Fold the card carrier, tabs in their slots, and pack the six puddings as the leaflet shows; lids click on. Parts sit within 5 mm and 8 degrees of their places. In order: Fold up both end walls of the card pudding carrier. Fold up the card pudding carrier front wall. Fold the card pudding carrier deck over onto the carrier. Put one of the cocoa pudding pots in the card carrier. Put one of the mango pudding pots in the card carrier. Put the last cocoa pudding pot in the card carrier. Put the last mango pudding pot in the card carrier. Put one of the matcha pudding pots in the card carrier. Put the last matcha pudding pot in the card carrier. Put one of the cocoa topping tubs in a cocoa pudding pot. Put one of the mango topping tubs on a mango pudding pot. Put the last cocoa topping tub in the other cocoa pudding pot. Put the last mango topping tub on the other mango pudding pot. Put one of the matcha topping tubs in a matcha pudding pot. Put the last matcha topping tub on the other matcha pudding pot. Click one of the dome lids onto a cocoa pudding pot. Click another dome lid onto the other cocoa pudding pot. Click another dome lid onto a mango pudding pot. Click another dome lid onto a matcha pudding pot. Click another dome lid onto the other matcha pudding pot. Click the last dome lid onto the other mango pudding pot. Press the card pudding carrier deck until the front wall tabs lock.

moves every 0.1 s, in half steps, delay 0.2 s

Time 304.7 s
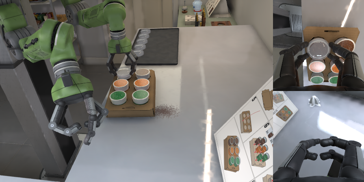C534 R462591340524571434406500466000t500500647i518511608m482511608r482489608e396567435 L475617461500600500600500492053t519535647i518466646m482466646r482535646e426569518

hold
L498502504
L502506505i500513498m500511499r500488498
L502508505
L498506504t500494499i500510499m500508499r500491499
L499504502t500498500i500503500m500503500r500497500
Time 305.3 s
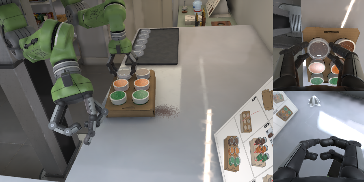C534 R462591340524571434406500466000t500500647i518511608m482511608r482489608e396567436 L475618461500600500600500492053t519535647i518466646m482466646r482535646e426569518

L499502502t500501500i500499500m500500499r500501500
Lt500502500m500499500r500502500
Lt500503500i500499500m500498500r500502500
Lt500503500i500498500m500498500r500503500
Lt500504500i500496500m500496500r500504500
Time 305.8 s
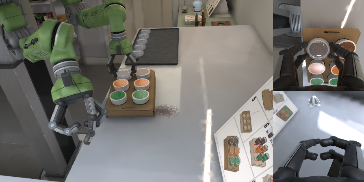C534 R462591340524571434406500466000t500500647i518511608m482511608r482489608e396567435 L475618461500600500600500492056t519536647i518463647m482464646r482536647e426569519

hold
hold
Lt499500500i500499500
hold
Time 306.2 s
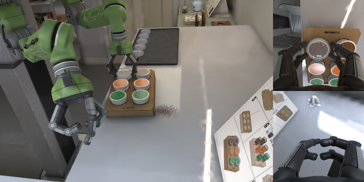C534 R462591340524571434406500466000t500500647i518511608m482511608r482489608e396567435 L475619461500600500600500492062t519540647i518461647m482462646r482539647e426569519

hold
L499480502
L501462503
L517452510
L540454518t500503500i500497500m500497500r500503500
L574470531500502500500
